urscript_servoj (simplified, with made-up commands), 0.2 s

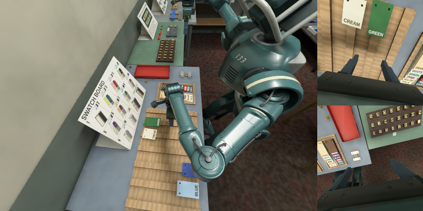R joints 124 80 -92 114 -70 116 -141, 333 -377 1088, 0 0 -100, -1 -100 0, 110. L joints 80 50 -86 122 -97 90 71, 376 174 874, 0 0 -100, 0 -100 0, 66. Torso joints 343. Base. Camera 361 584 1515, 12 -60 -79, -99 -13 -5
right: servoj([2.1690, 1.3908, -1.6124, 1.9949, -1.2290, 2.0182, -2.4555])
right: rq_move(0)
left: servoj([1.3917, 0.8697, -1.4938, 2.1222, -1.7004, 1.5781, 1.2425])
left: rq_move(102)
set_torso([0.343])
set_base([0.000, 0.000, 0.0000])

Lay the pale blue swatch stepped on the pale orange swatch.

right: servoj([2.1683, 1.3916, -1.6130, 1.9965, -1.2305, 2.0173, -2.4555])
left: servoj([1.3826, 1.0427, -1.4976, 2.1779, -1.6975, 1.5546, 1.1282])
